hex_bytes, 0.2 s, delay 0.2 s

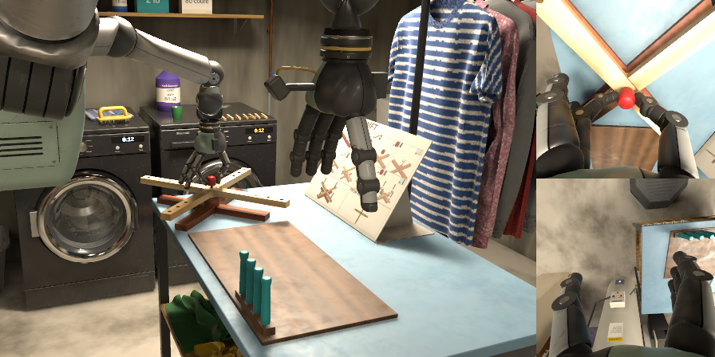R 91 201 668, 0 100 0, -37 0 93, 126, tips 0 -75 145, 23 74 147, 0 74 147, -23 74 147. L -156 484 1578, 2 100 0, 92 -1 38, 18, tips 0 20 144, 23 -84 143, 0 -16 146, -23 -78 145. Base. Camera 580, 1 29 96, 100 -2 0

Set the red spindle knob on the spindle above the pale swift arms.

80080080080080080000080080080080080080080080080080080080080580177C800800800FA18007F37F380082280D80080D7F3800800800800800800
